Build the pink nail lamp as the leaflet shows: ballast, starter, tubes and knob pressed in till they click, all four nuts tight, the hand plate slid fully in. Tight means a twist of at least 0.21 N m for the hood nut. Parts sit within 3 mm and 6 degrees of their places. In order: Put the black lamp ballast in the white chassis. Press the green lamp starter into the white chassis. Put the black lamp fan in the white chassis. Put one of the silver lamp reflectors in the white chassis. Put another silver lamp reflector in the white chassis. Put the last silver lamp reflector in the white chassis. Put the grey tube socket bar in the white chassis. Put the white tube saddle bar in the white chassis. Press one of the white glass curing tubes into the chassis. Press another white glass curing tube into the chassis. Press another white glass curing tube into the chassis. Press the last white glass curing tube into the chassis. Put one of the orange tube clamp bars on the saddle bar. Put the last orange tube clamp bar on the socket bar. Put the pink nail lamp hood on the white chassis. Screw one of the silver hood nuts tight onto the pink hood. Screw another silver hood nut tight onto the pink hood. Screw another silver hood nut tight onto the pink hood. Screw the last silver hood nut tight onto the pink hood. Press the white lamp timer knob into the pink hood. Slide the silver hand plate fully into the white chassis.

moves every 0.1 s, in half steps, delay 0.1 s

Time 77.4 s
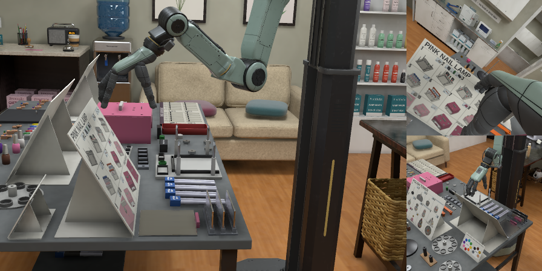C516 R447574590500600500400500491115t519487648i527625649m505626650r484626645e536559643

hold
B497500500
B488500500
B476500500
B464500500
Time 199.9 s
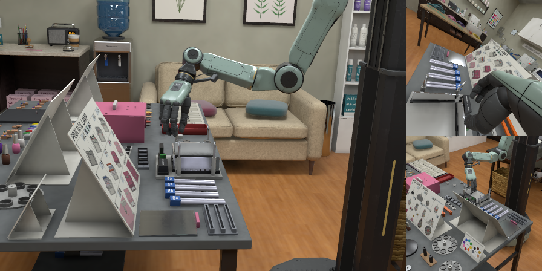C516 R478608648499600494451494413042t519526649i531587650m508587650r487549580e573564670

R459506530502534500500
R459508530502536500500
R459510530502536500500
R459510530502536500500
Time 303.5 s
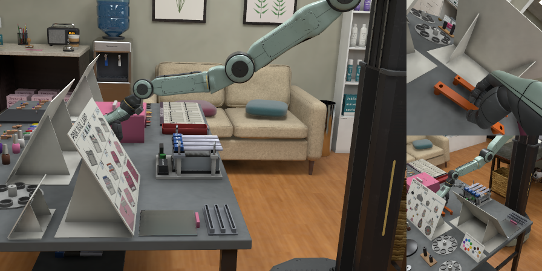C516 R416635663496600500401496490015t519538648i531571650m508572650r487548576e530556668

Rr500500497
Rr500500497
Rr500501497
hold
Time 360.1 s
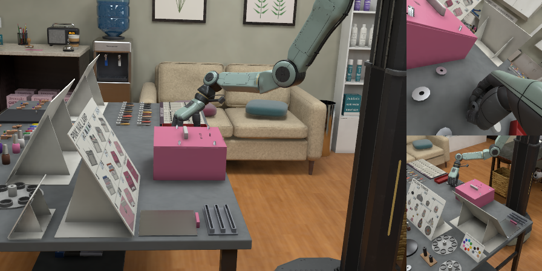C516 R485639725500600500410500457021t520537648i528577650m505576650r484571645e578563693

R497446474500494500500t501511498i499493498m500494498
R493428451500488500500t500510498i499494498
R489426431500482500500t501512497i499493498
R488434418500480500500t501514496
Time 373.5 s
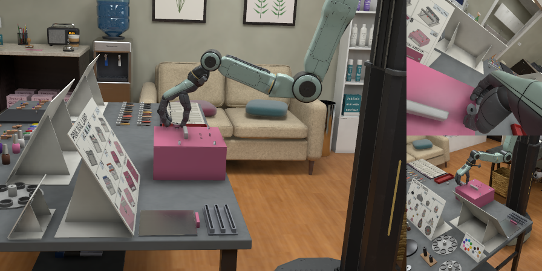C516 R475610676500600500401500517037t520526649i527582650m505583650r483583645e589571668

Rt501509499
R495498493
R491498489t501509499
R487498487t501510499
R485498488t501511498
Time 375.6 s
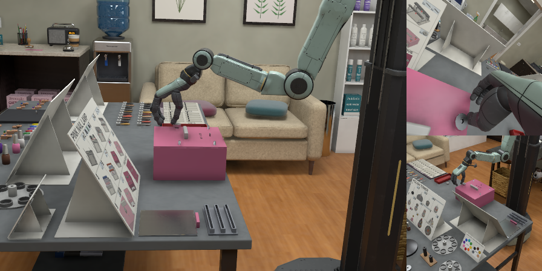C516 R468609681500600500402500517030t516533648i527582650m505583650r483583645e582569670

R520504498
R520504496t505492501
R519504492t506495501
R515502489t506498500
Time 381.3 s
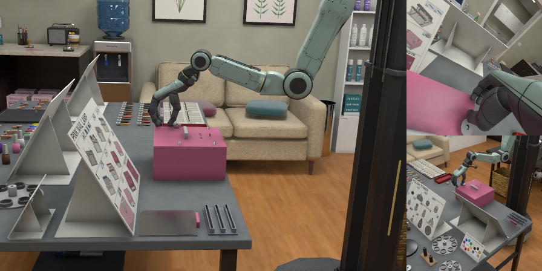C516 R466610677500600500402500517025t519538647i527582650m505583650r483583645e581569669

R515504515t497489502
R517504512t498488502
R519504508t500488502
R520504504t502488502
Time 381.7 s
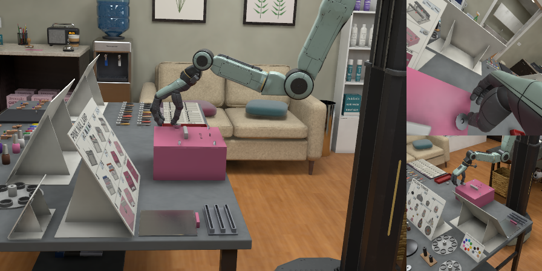C516 R468610681500600500401500517030t515533647i527582650m505583650r483583645e583569670

R520504500t504489502
R518504496t505492502
R517504492t506495501
R515502489t506499501
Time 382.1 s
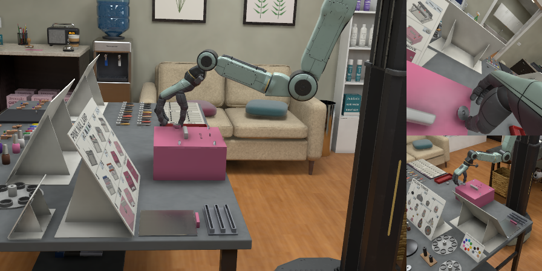C516 R472610681500600500401500517041t516522650i527582650m505583650r483583645e586570669

R513502487t505502500
R509502487t504504500
R506502484t504505499
R500502482t503506499
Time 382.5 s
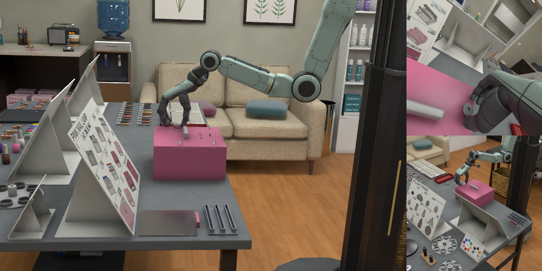C516 R475610678500600500401500517040t520523650i527582650m505583650r483583645e589571668

R496502483t502506499
R493502485t501506499
R489502487t501507499
R485502488t501508499i500501500
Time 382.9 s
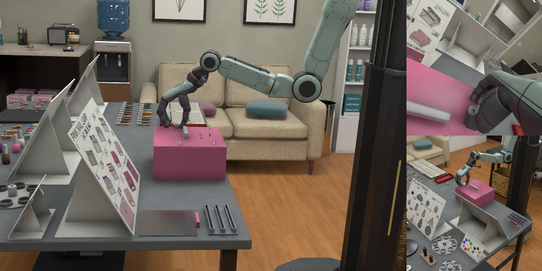C516 R474610675501600500401501517038t520525649i527582650m505583650r483583645e589571668

R483502490
R480502494t501509499
R480502500t500510498
R479502506t499510498
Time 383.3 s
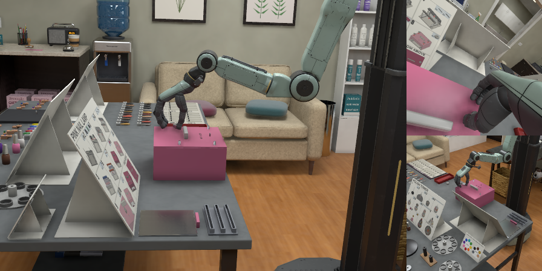C516 R471610672501600500401501517037t522526649i527583650m505582650r483583645e586570667

R481502510t497510498
R485502513m501501500
R488502517t494504500
R492502519t494500500
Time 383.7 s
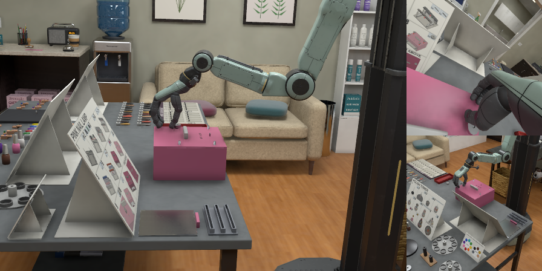C516 R468610674500600499402500517026t524537647i527582650m506583650r483583645e583569668

R496502520t493496501
R500502520t494494501m499500500
R504502520t494492501
R508504519t495490501
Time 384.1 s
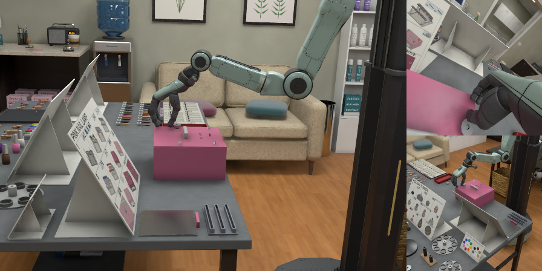C516 R466610677500600499402500517025t519539647i527583650m505583650r483583645e581569669

R513504515t497489501
R517504514t498488502
R519504510t500487502
R520504504t501487502
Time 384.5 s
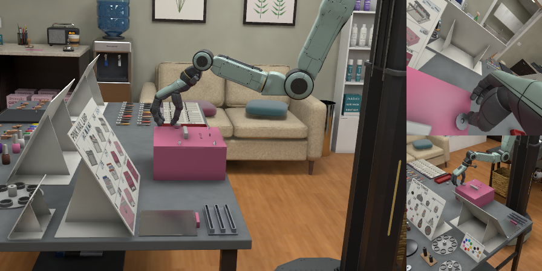C516 R468610681500600500402500517029t515535647i527583650m505583650r483583645e583569670

R520504500t503487502
R520502496t505490501
R517504492t506495501
R513504489t506498501
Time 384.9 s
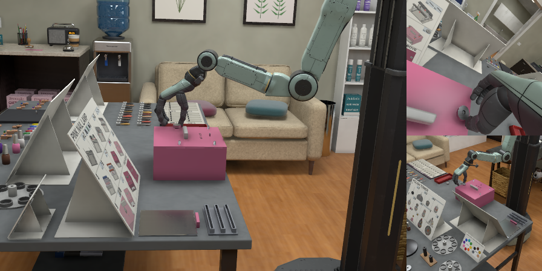C516 R473610681500600500401500517041t516523649i527583650m505583650r483583645e586570669

R511504487t505501501
R510504485t504503500
R506504484t504504500
R504504484t504505500
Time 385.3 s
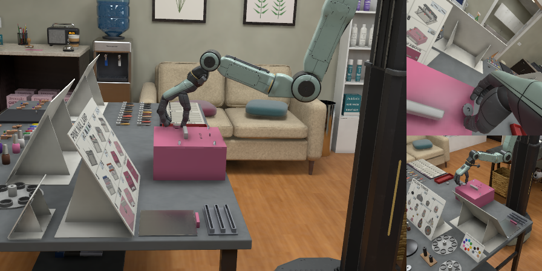C516 R475610678500600500401500517040t518523649i527583650m505583650r483583645e589571668

R501504488t504505500
Rt503506499
Rt503506499
Rt503506499
R496504500t503507499
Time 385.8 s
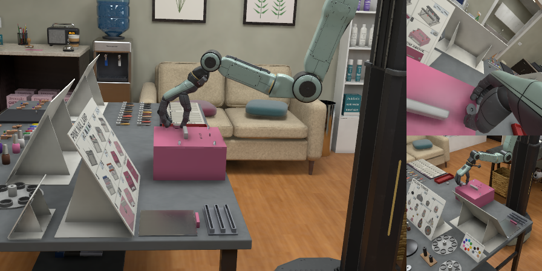C516 R475610676501600500401501517038t520526649i527583650m505583650r483583645e589571668

R495504493t502507499
R491504487t502508499
R487504487t502508499
R483504488t503509499
R481504490t504510498
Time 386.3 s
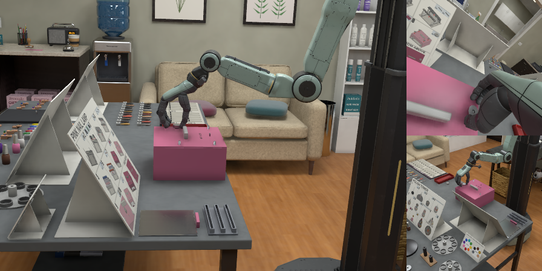C516 R474610674501600500401501517038t519526649i527583650m505583650r483583645e588571667

R478504494t504512498
R476504498t503514498i500500501
R476504502t500510499i500499500m500499500r500498500
R481504508t496507499i500497500m500498500r500500501
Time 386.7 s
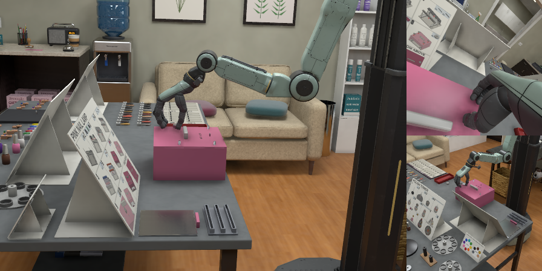C516 R471610672500600499401501517033t524530649i527582650m505583650r483583645e585570667

R486504515t494497500i500503500m501500500r500501500
R490504517t494494500m500501500
R492504517t493492501i500505501
R496504522502500500500t491493501
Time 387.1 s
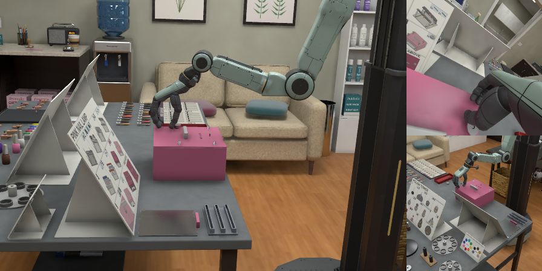C516 R467610674500600499401500517029t525533648i527581650m505582650r483583645e582569668

R501504526t489494500
R505504529t487495500i500502500
R511506531t484495500i500501500
R518506526t483492501i500499500
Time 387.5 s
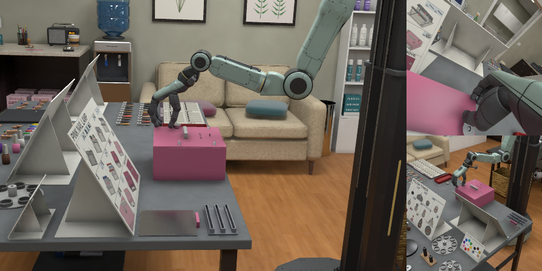C516 R466610677500600500402500518031t527533648i527584650m505583650r483584645e581569669

R522508520t485488501
R519504508t494487501
R518504504t500494500i500498499
R516504502t505499500
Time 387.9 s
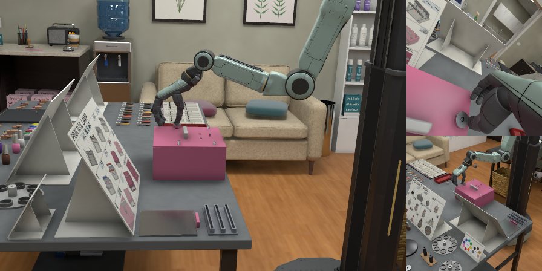C516 R469610681500600500402500518038t509526648i527584650m505583650r483584645e584569669

R516504500t509504500
R517504496t510505501
R515504491t509504501
R511504485t508502501
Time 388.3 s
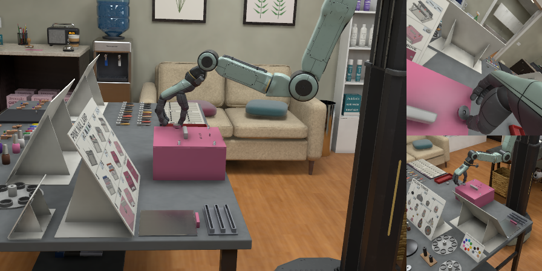C516 R473610681500600500402500517035t515528648i527582649m505583650r483584645e587570669

R510504481t508500501i500501501
R506504476t510498501
R504504474t512497501
R512506477t515497501
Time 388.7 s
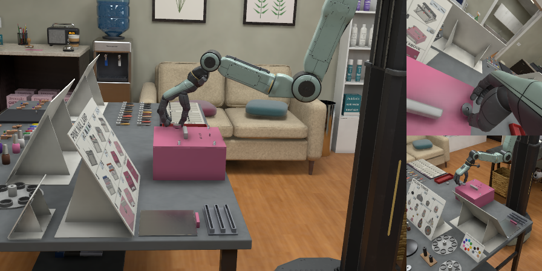C516 R475610679500600501401500517031t512532648i527583650m505583650r483584645e589571668

R518508484500496500500t513502500
R511508493500478500500t509502500
R504508500500460500500t504500500
R502508502500450498500t500499500i500499499
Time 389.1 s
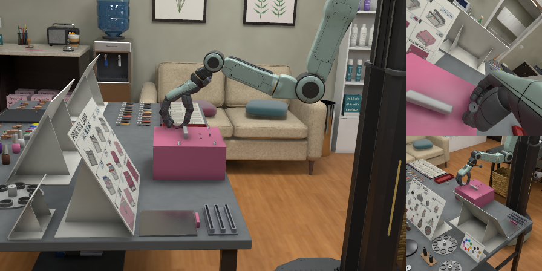C516 R477610675499600500400499509034t527530649i527583650m505583650r483584645e592572668

R502508500500446498500
R502508500498444498500t496499500
R500506502500444500500t492499500i500499500m500498500r500499500
R500506504500440500500t491503500i500496500m500495500r500496500
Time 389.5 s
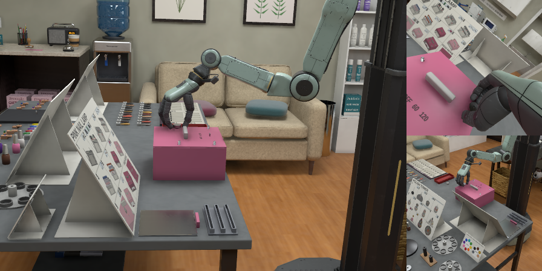C516 R478610675500600500405500469032t529531648i527582649m505583650r483584645e587570671

R500506504498442500500t493506500i500493500
R500506504498464500500t496502500i500497500m500495500r500496500
R500506502500490500500t497497500i500497500m500495500r500496500
R498506502500514500500t497498500i500501500m501500500r500495500
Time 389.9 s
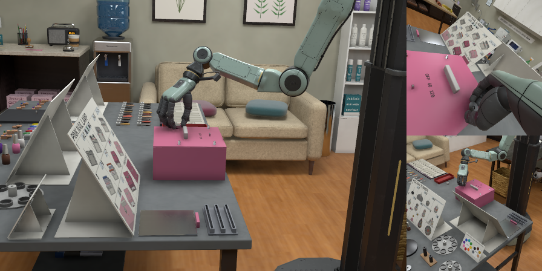C516 R478610675500600500423500436023t523535648i527577649m505577650r483580645e579567676

R500506502500530500500t498509498i500496499m500499499r500495500
R500506502500536500500t500522494i500491497m500496498
R500506502500538500500t502529491i500485496m500492497
R498506500500538502500i499486495
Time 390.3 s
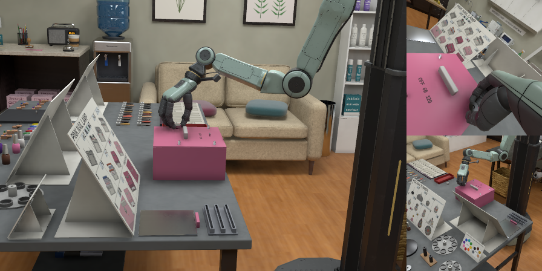C516 R478611675500600500413500451021t520536648i527576649m505576649r484574645e583569674

R496506500502538502500t504526491i499484495m501491497r500498500
R496506502502538500500t507527491
R496506504500538500500t509526492i498486496
R496506504500540502500t510523493i498489497m500492497
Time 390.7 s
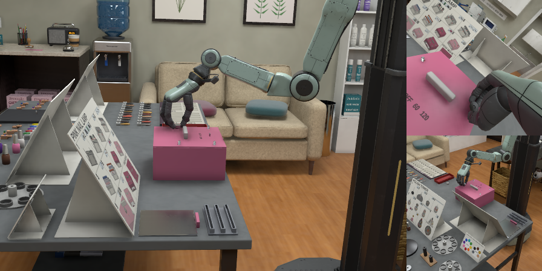C516 R478611675500600500402500478018t515537647i529573649m505576649r484572645e588571671

R498506504500540502500t512522493
R498506504500540500500t512521494i498491497
R497506506502536500500t513519495m501493498
R497506506502524500500t514518495i498492497
